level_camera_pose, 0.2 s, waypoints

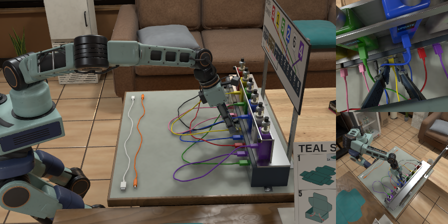R 196 785 1189, 41 91 0, 1 0 -100, 16. Base. Camera 1623, -1 52 85, 100 3 0
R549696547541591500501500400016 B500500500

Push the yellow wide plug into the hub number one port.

R552696547542591500502500400000
